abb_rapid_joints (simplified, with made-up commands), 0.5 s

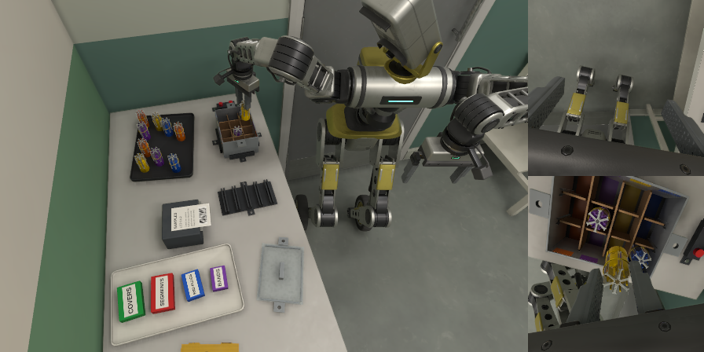R joints 140 22 66 132 54 62 -109, -11 -477 160, 0 -1 -100, -72 -69 0, 31. L joints 127 10 -96 79 -54 97 -111, 403 -7 300, 0 0 -100, 0 -100 0, 110. Torso joints 330. Base. Camera 852 -421 934, -58 1 -81, 0 100 1
T_ROB_R: MoveAbsJ [139.9,22.1,65.7,132.2,53.6,61.6,-108.9], v10, fine, tool0;
T_ROB_R: g_MoveTo 30.8;
T_ROB_L: MoveAbsJ [126.9,9.8,-96.2,78.9,-54.4,97.4,-110.6], v10, fine, tool0;
T_ROB_L: g_MoveTo 110.0;
Set_torso [329.7];
Set_base [0.0,0.0,0.0];

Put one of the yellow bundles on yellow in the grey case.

T_ROB_R: MoveAbsJ [143.1,28.5,73.8,135.0,62.8,50.3,-114.4], v150, fine, tool0;
T_ROB_R: g_MoveTo 26.9;
